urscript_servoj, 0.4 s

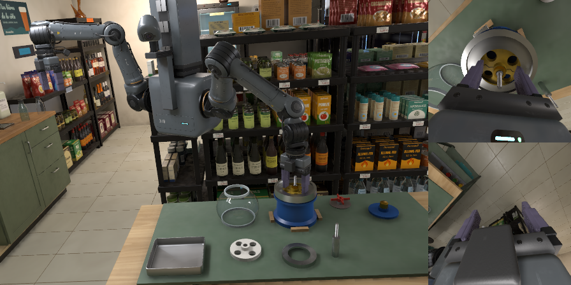R joints 167 -2 146 81 85 81 -129, 428 -346 509, 0 0 -100, 0 -100 0, 94. L joints 136 19 105 117 42 25 116, 210 621 139, -1 0 -100, 23 97 0, 68. Torso joints 755. Base. Camera 1256 967 716, -79 -51 -34, -52 85 -7
servoj([2.9164, -0.0324, 2.5416, 1.4151, 1.4766, 1.4170, -2.2497]) # right
rq_move(0) # right
servoj([2.3725, 0.3277, 1.8408, 2.0364, 0.7314, 0.4426, 2.0280]) # left
rq_move(72) # left
set_torso([0.755])
set_base([0.000, 0.000, 0.0000])

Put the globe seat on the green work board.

servoj([2.4789, 0.2211, 1.7237, 2.0202, 0.7869, 0.6192, 2.0491]) # left
rq_move(52) # left
set_base([0.000, 0.000, -0.0001])
